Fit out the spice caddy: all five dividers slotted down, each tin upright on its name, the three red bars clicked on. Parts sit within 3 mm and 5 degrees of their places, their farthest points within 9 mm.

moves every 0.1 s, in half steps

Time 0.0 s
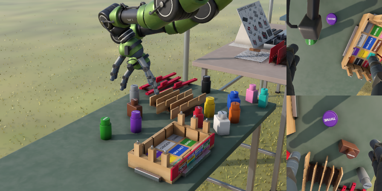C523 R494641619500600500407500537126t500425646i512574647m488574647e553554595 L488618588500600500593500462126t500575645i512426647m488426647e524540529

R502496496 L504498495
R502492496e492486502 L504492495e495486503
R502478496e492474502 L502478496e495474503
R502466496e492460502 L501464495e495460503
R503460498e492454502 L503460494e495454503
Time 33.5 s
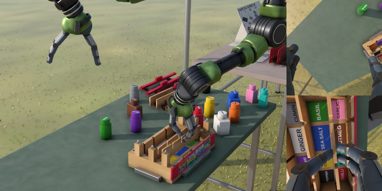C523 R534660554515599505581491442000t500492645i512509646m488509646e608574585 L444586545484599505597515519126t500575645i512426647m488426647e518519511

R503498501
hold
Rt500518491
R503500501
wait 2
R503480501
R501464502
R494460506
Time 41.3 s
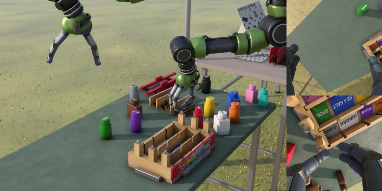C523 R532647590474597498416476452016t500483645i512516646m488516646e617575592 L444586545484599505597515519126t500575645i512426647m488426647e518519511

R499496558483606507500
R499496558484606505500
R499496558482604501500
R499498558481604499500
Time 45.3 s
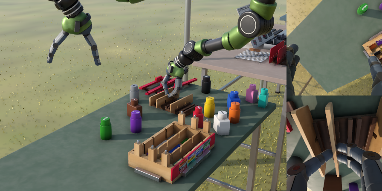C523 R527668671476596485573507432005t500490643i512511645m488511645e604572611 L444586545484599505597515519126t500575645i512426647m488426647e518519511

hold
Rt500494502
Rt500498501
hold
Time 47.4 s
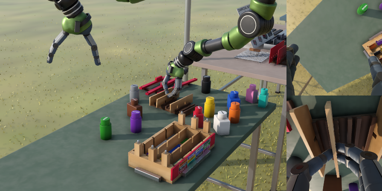C523 R527667670476596485573507432000t500492644i512509646m488510646e604572610 L444586545484599505597515519126t500575645i512426647m488426647e518519511

R499436487501480502500t500519490
R498422473503458501500
R497424451503438501500
R495436431502426499500
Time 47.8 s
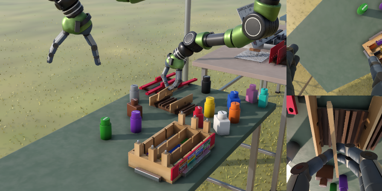C523 R527656666479596481585508448000t500492644i512509646m488510646e607573606 L444586545484599505597515519126t500575645i512426647m488426647e518519511

R494452418500420500500
R493464416503418501500
R493474416503416501500
R494482418503416501500
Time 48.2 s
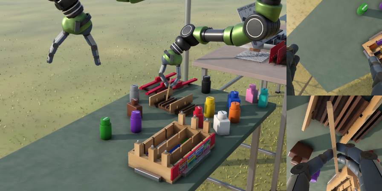C523 R526649652490597476599508494000t500492644i512509646m488510646e608574605 L444586545484599505597515519126t500575645i512426647m488426647e518519511

R493486421503418501500
R492488423504418500500
R493492425504418500500
R493492425506418499500
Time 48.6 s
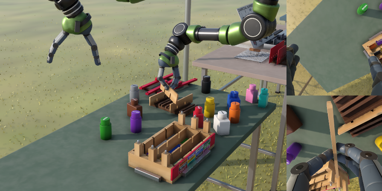C523 R525647639503597477590507542000t500492644i512509646m488510646e604573605 L444586545484599505597515519126t500575645i512426647m488426647e518519511

R494494427507418500500
R495494429507418500500
R496496430507418500500
R496496430510420501500
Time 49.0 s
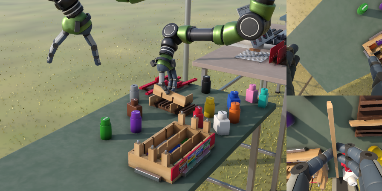C523 R524647628511598485564505577000t500492644i512509646m488510646e600572605 L444586545484599505597515519126t500575645i512426647m488426647e518519511

R496498430510420501500
R496498430511420503500
R497498432511420503500
R497498432512420505500t500518490m500482491
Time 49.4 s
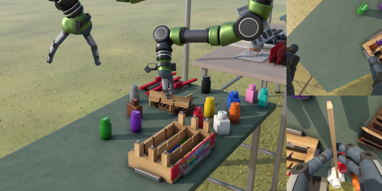C523 R523647615514599500514498599000t500492644i512509646m488510646e597572602 L444586545484599505597515519126t500575645i512426647m488426647e518519511

R497498432512420505500
R497498432512420505500
R499498431515420505500
R500498433516420507500
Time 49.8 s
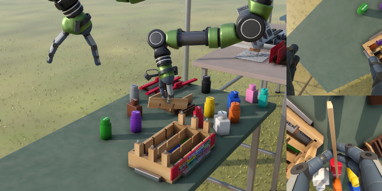C523 R522647604508599513466490594000t500492644i512509646m488509646e596572597 L444586545484599505597515519126t500575645i512426647m488426647e518519511

R500498433514420508500
R500498433514420508500
R499498431514422508500
R499498431515422510500
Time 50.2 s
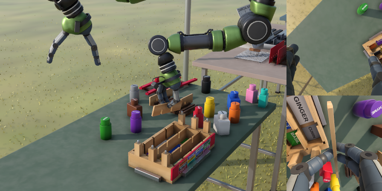C523 R521647593494597523428480566000t500492644i512509646m488509646e598573592 L444586545484599505597515519126t500575645i512426647m488426647e518519511

R499500431514420508500
R501500430515420505500
R500498428516420504500
R499498427516420504500
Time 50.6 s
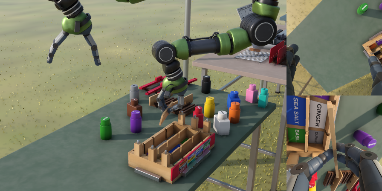C523 R521647581478594525407472523000t500492644i512509646m488509646e600573589 L444586545484599505597515519126t500575645i512426647m488426647e518519511

R498498425515420503500
R497500423513420499500
R496498421513420495500
R496498419514420492500
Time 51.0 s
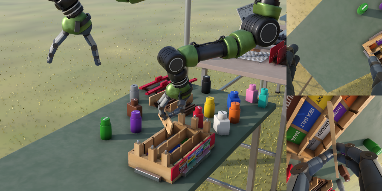C523 R520647569468592520406471480000t500492644i512509646m488509646e600573585 L444586545484599505597515519126t500575645i512426647m488426647e518519511

R496500414514420487500
R496502410514422485500
R494508411512428481500
R495516417509436481500
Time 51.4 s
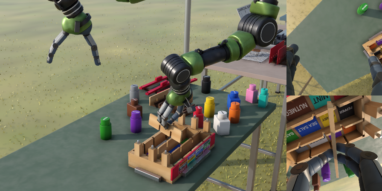C523 R519647554467593512425482437000t500492644i512509646m488509646e596571578 L444586545484599505597515519126t500575645i512426647m488426647e518519511

R497526439507454484500
R500532465504470491500
R501526486
hold
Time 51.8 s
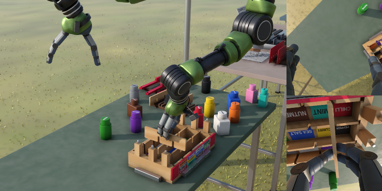C523 R518652543472596508444491418000t500492644i512509646m488509646e590568572 L444586544484599505597515519126t500575645i512426647m488426647e518519511

hold
R504498502500500500500t500518491i500482491
hold
R500500500
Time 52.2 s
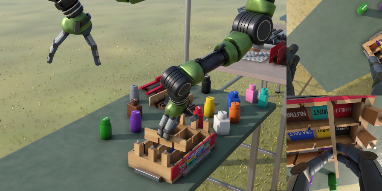C523 R518653544472596508444491418000t500492644i512509646m488509646e590568572 L444586545484599505597515519126t500575645i512426647m488426647e518519511

R496502493499502498500
R491506489499504498500
R492508491498504497500
R497512495
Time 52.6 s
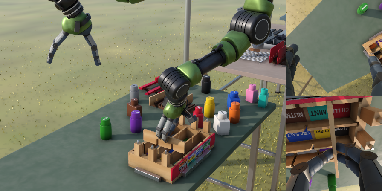C523 R517654542474596508443491419000t500492644i512509646m488509646e587567570 L444586545484599505597515519126t500575645i512426647m488426647e518519511

R500512500498502497500
R503512501498500497500
R501512502
R502510499
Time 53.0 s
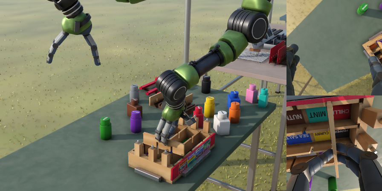C523 R517656542476597507442491419000t500492644i512509646m488509646e585566569 L444586544484599505597515519126t500575645i512426647m488426647e518519511

R501508502
R500506504501500502500
R499506503503500505500
R502508499504500507500
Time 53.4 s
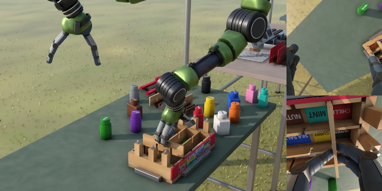C523 R516658542475596508442491419000t500492644i512509646m488509646e585565568 L444586544484599505597515519126t500575645i512426647m488426647e518519511

R503508498
R506508499502500503500
hold
hold
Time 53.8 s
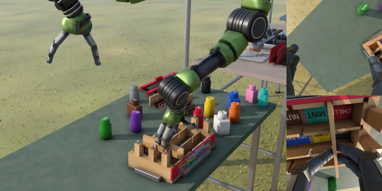C523 R517660542472596509442491419000t500492644i512509646m488509646e585565567 L444586545484599505597515519126t500575645i512426647m488426647e518519511

hold
hold
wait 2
R504500502t500517492m500481491
hold
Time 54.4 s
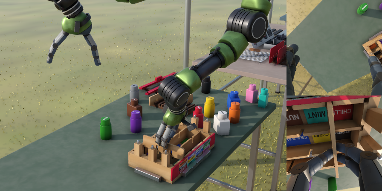C523 R517660542472596509442491419000t500492644i512509646m488509646e585565567 L444586545484599505597515519126t500575645i512426647m488426647e518519511

hold
hold
R503510501
R503524501
R503534501
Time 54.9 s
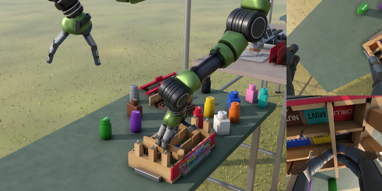C523 R517662542472596509442491419000t500492645i512509646m488509646e584564567 L444586545484599505597515519126t500575645i512426647m488426647e518519511

R503536501
R503534501
R503528501
R504518502
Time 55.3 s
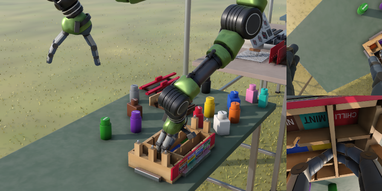C523 R517668542472596509442491419000t500492645i512509646m488509646e578560563 L444586544484599505597515519126t500575645i512426647m488426647e518519511

hold
hold
hold
hold
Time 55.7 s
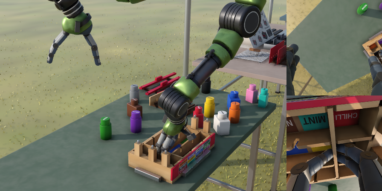C523 R517669542472596509442491419000t500492645i512509646m488509646e577559562 L444586545484599505597515519126t500575645i512426647m488426647e518519511

R504500502t500513494i500487494m500486493
Rt500505498i500495498m500495498
R504498502t500499500i500501500m500501500
R504496502t500498500i500502500m500502500
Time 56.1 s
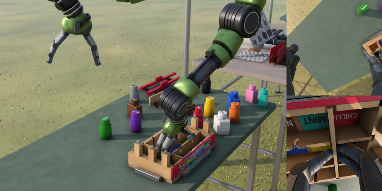C523 R517669542472596509442491419003t500490645i512511646m488511647e577559562 L444586544484599505597515519126t500575645i512426647m488426647e518519511

R504484502t500497500i500503500m500503500
R503466505t500496500i500504500m500504500
R503446521499494498500t500494500i500505500m500504500
R503434545498486497500i500503500
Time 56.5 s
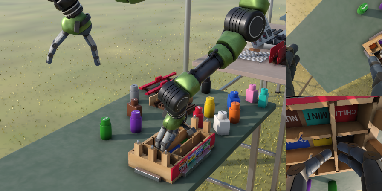C523 R517664543473596509443491418011t500486645i512514646m488514647e582564566 L444586544484599505597515519126t500575645i512426647m488426647e518519511

R504438581497476495500
R504448614498470492500
R505466636497464490500
R504480646498458489500
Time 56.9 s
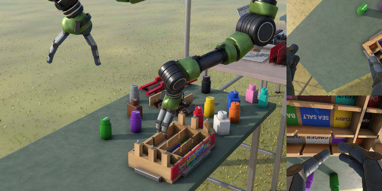C523 R517655563477597501460491409015t500483645i512516646m488516647e595571580 L444586545484599505597515519126t500575645i512426647m488426647e518519511

R504490649498454489500
R503494647500452488500
R503496647501448486500
R503498647503446485500
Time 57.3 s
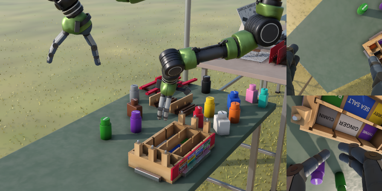C523 R517654585484599495483492402015t500483645i512516646m488516647e604574589 L444586545484599505597515519126t500575645i512426647m488426647e518519511

R503500647504446486500
R502500645504446486500
R502500645505444485500
R500498646508444486500
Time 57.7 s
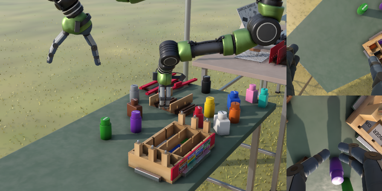C523 R517654613497600493519493402015t500483645i512516646m488516647e606574593 L444586545484599505597515519126t500575645i512426647m488426647e518519511

R500498646509446488500
R500498646509448488500
R502498645509448488500
R502498645510450489500
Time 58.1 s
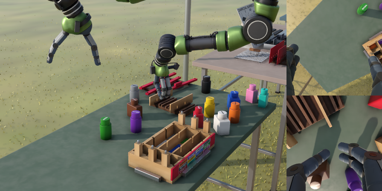C523 R517654635506600497545494411015t500483645i512516646m488516647e602574598 L444586545484599505597515519126t500575645i512426647m488426647e518519511

R502498645509454492500
R502498642509458492500
R503498632510464494500
R503496619509470495500
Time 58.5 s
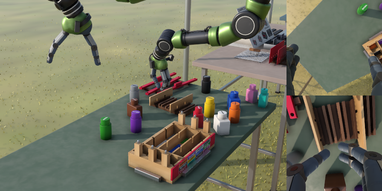C523 R517654663511599505568496427015t500483645i512516646m488516647e596571605 L444586545484599505597515519126t500575645i512426647m488426647e518519511

R504498593507478496500
R503496568505484497500
R503498537
hold
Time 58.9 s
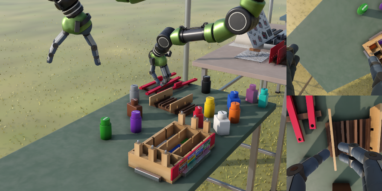C523 R517654675512599508574496433015t500483645i512516646m488516647e591569612 L444586545484599505597515519126t500575645i512426647m488426647e518519511

hold
R502496499501500502500
hold
hold
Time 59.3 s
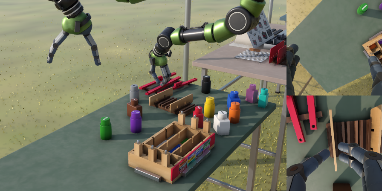C523 R517654675512599508574497433015t500483645i512516646m488516647e592569612 L444586545484599505597515519126t500575645i512426647m488426647e518519511

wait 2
R500498496
hold
R501496495
hold
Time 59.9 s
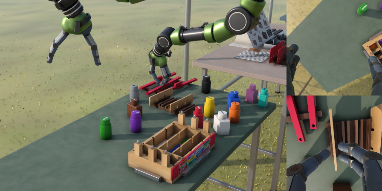C523 R517654675512599508574497433015t500483645i512516646m488516647e592569612 L444586545484599505597515519126t500575645i512426647m488426647e518519511

hold
hold
R502520499
R502542499t500503499i500498499m500497499
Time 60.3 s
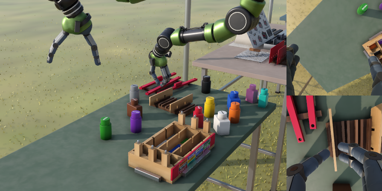C523 R517656675512599508574497433015t500483645i512516646m488516647e591569612 L444586545484599505597515519126t500575645i512426647m488426647e518519511

R500562500t500499500i500501500m500499500
R501570497500502500500t500502499i500498499m500498499
R501558497t500504499i500496499m500496499
R502542496t500506498i500495499m500495498
